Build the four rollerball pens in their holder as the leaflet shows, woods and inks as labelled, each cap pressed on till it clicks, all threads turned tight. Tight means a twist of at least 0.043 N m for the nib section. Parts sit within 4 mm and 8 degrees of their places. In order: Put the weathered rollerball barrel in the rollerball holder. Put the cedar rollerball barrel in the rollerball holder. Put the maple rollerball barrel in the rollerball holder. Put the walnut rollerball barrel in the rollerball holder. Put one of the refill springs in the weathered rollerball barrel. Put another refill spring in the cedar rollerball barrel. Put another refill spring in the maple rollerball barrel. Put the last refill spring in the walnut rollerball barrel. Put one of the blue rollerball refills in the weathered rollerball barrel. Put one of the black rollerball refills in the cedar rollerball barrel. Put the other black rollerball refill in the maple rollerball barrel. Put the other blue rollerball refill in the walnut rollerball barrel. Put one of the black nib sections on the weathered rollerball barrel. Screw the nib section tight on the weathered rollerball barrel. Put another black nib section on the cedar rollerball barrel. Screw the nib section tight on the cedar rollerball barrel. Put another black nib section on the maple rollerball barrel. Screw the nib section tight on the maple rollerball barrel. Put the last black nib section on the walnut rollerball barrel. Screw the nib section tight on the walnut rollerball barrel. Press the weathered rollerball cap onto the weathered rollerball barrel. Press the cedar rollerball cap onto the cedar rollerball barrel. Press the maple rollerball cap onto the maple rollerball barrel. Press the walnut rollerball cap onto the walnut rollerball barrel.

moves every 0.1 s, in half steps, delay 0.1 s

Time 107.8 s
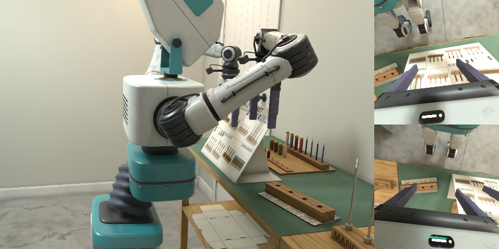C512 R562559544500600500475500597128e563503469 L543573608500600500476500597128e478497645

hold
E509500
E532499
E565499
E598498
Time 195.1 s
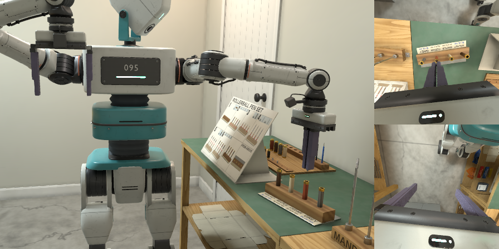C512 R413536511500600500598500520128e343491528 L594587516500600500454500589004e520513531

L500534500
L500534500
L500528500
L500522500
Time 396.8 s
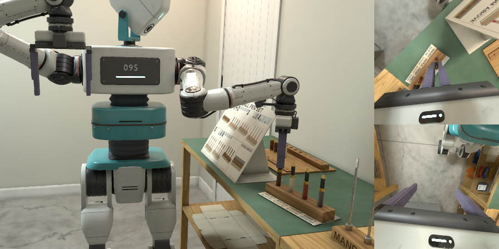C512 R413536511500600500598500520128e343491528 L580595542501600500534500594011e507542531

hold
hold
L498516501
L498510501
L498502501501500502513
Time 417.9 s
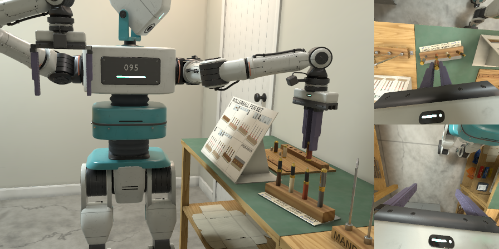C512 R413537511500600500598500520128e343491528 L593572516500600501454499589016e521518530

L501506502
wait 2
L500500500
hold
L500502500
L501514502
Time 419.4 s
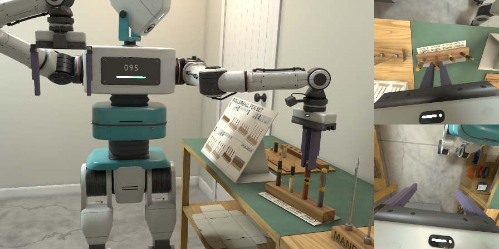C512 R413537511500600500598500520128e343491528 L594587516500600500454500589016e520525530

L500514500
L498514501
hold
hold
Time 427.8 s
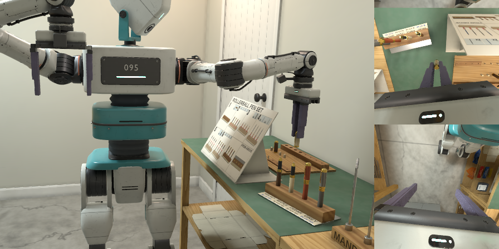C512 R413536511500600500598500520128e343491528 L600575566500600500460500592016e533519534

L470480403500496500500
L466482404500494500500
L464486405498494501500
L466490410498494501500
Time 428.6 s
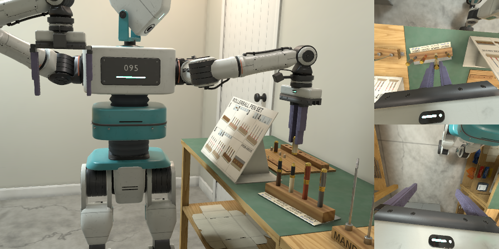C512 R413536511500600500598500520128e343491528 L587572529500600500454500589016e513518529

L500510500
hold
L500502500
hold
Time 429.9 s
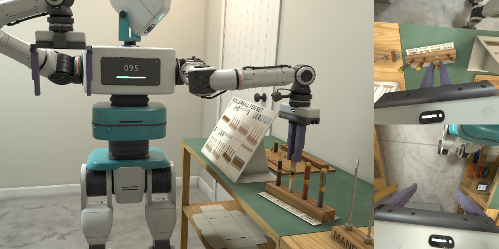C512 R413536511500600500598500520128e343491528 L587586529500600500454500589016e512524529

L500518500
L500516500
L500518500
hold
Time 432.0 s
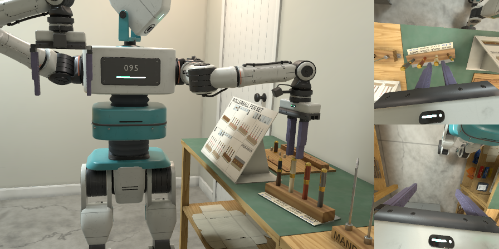C512 R413536511500600500598500520128e343491528 L587582529500600500454500589031e513523529

L534488594500504500500e540488506
L537502597500506500500e549490509
L535510600
L532512601502504499500
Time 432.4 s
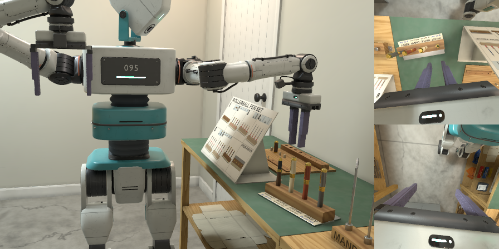C512 R413537511500600500598500520128e343491528 L594578548500600499457501590031e522520530

L530512602502504499500
L526512603502504499500
L522512604502504499500
L520512603500504500500
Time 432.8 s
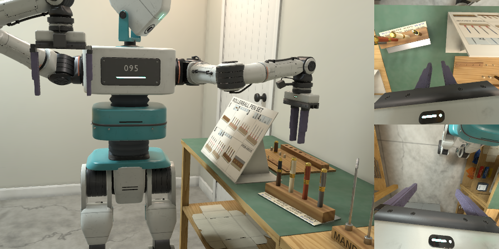C512 R413536511500600500598500520128e343491528 L601580571500600500459500591031e535521534

L516510604500504500500
L512510606502506499500
L510512604502506499500
L508512605502504499500
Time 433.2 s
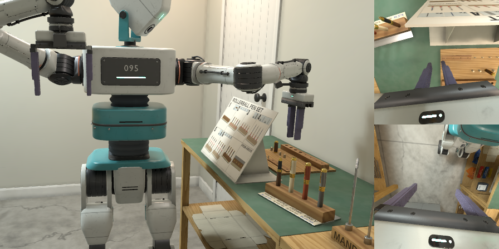C512 R413536511500600500598500520128e343491528 L604583594500600499463500593031e550521542

L506510606502504499500
L506510606500504500500
L506512606500504500500
L506512606502506499500
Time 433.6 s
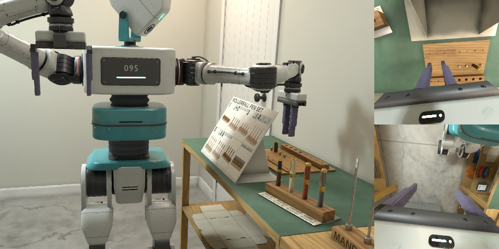C512 R413536511500600500598500520128e343491528 L606585617500600499466501594031e565522555

L506510606
L505512604502504499500
L505514604502506499500
L506516606502506499500
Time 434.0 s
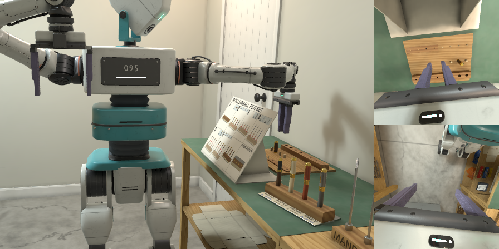C512 R413536511500600500598500520128e343491528 L607587638500600500469500595031e576522572

L504524602501504497500
L503534592499504498500
L504542564
L503542533502500499500
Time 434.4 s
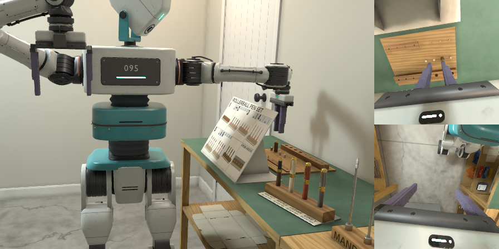C512 R413536511500600500598500520128e343491528 L608592660500600499473500596031e583523593

L501532510
L501518502
L500510500
L500506500
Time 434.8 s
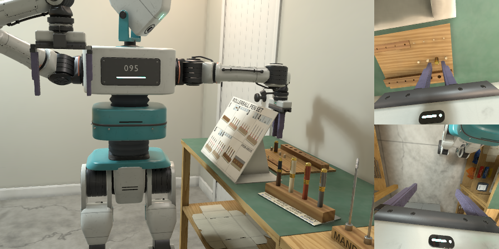C512 R413537511500600500598500520128e343491528 L608600667500600500474500596031e583524597

hold
hold
hold
hold
L499520498
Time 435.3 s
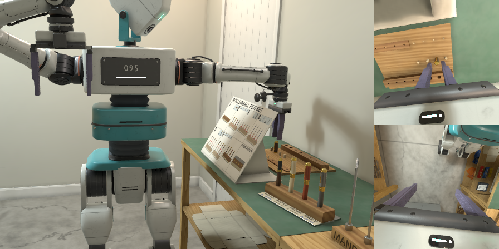C512 R413536511500600500598500520128e343491528 L608601667500600500474500596031e583524597

L499538498
L500542500
L500534500
L502518499
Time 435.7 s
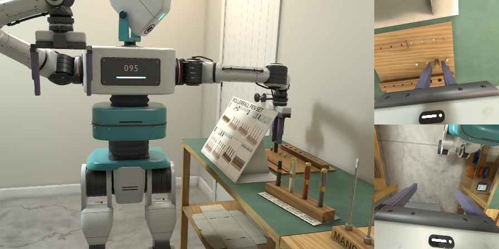C512 R413536511500600500598500520128e343491528 L608607667500600500474500596031e583524598

L502506499
hold
L498500501500500500469
hold
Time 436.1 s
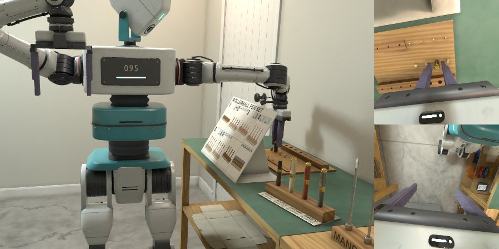C512 R413536511500600500598500520128e343491528 L608610667500600500474500596031e583524599

hold
hold
hold
hold
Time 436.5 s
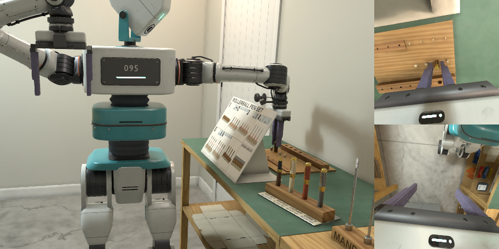C512 R413536511500600500598500520128e343491528 L608610667500600500474500596026e583524599

hold
hold
L502488499
L502476499
L500466500
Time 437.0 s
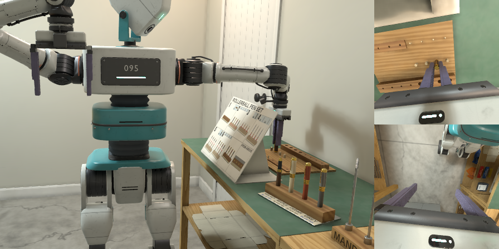C512 R413536511500600500598500520128e343491528 L608609667500600500474500596016e583524598

L499456496
L498438475
L496424451
L496434423500498500500
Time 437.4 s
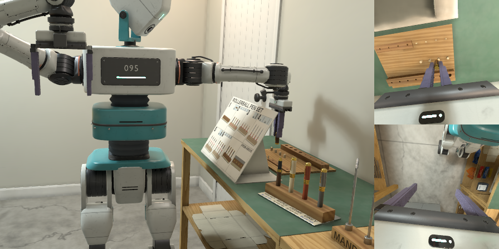C512 R413536511500600500598500520128e343491528 L608599665500600500474500596016e583523594

L496454405498494501500
L494468394499492503500
L494476392499494503500
L494480392498494501500
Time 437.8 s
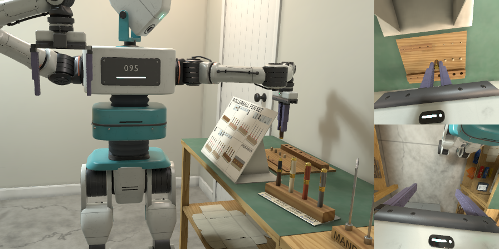C512 R413536511500600500598500520128e343491528 L607587645501600500470500595016e578522576

L493482391498494501500
L493482391499496503500
L496482392499496503500
L496480392498494501500
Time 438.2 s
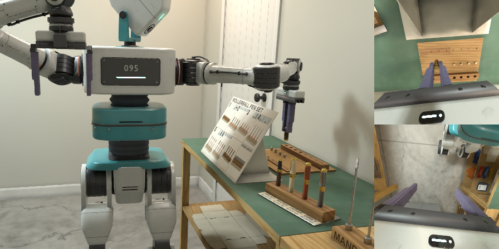C512 R413536511500600500598500520128e343491528 L606582618500600500466500594016e566522557

L494480392500494500500
L491480391500494500500e430490443
L487482392498494501500
L484480394498494501500
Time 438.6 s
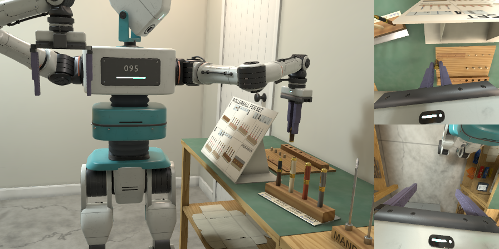C512 R413537511500600500598500520128e343491528 L604578594500600501462499592016e552521544

L478480396498494501500
L469482394498496501500e425476466
L462480399498496501500e420464470
L455480403500496500500e420480474
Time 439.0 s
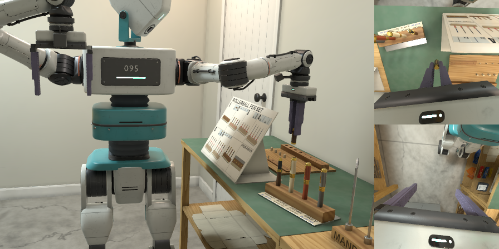C512 R413536511500600500598500520128e343491528 L599574574500600500458500591016e536518535

L447482406500496500500e415494478
L440484408498496501500
L438486415498494501500
L451498434
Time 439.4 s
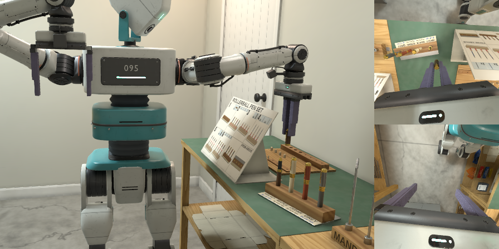C512 R413537511500600500598500520128e343491528 L586570550501600500455500589016e517516530

L466514454
L484520478499500503500
L496518493
L500510500
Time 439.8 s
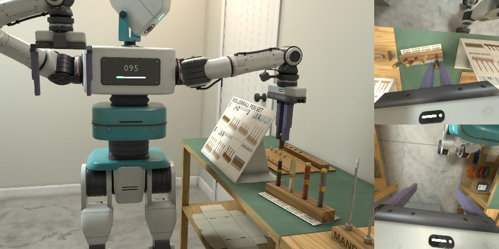C512 R413536511500600500598500520128e343491528 L580572542500600500453500588016e507518529

L500506500
hold
hold
hold
L501514502
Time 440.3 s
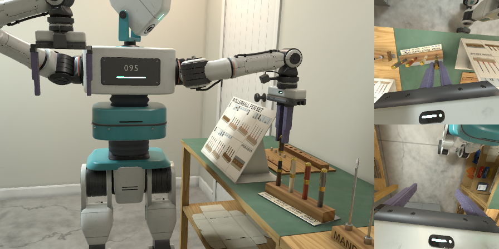C512 R413536511500600500598500520128e343491528 L580573542500600500453500588016e507519529

L501528502
L502534499
L502536499
L500542500
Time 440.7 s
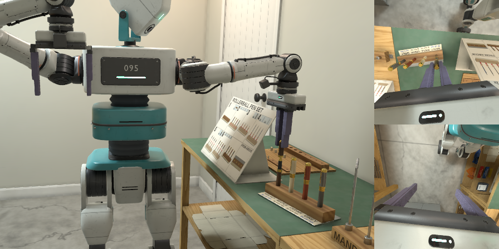C512 R413536511500600500598500520128e343491528 L580578542500600500453500588016e507522529

L498544501
L500534500
L500522500
L500516500
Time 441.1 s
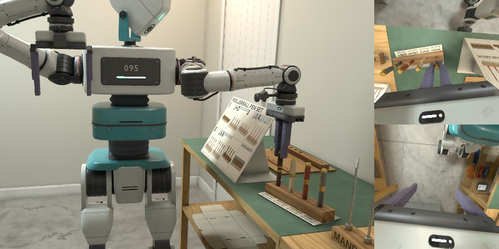C512 R413536511500600500598500520128e343491528 L580587542500600500453500589016e506527529

L500514500
L500516500
hold
hold
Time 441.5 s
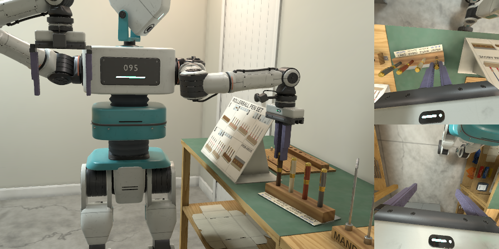C512 R413536511500600500598500520128e343491528 L580588542500600500453500589016e506527529

L500508500
L500502500500500500515
L500500500
hold
hold
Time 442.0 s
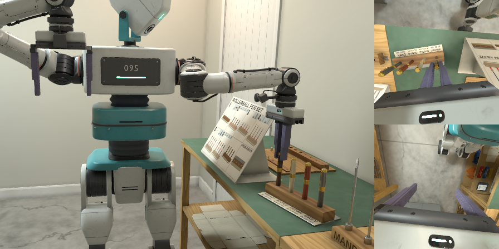C512 R413537511500600500598500520128e343491528 L580588542500600500454500589016e506527529

hold
hold
hold
hold
L500484500
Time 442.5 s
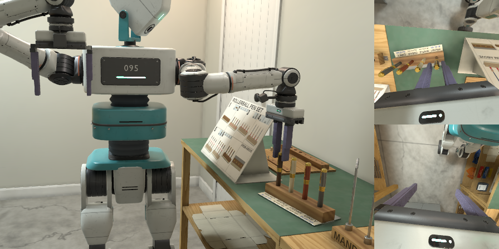C512 R413536511500600500598500520128e343491528 L580588542500600500453500589031e506527529

L500466500e502476499
L501448502e506466498
L503436501500500500540e506464500
L515426499501500502540e522460501
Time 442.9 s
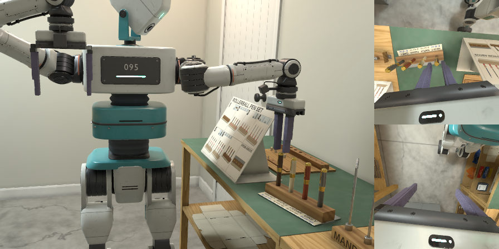C512 R413537511500600500598500520128e343490528 L580580542500600500453500588031e506523529

L534420499501500502540e539456504
L558438502500500500540e562458509
L574460501500500500521e568448515
L566480501e560460516
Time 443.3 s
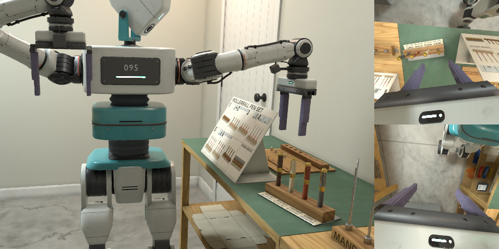C512 R413537511500600500598500520128e343491528 L589565542500600500453500588080e515514530

L547492501e540480512
L523498499
hold
hold
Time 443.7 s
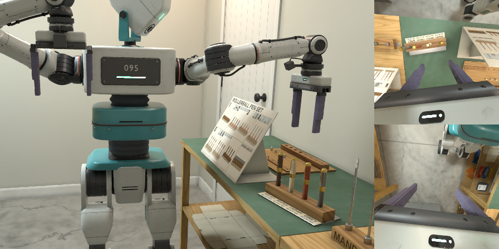C512 R413536511500600500598500520128e343491528 L598563542499600500453500589080e525508532

hold
hold
hold
hold
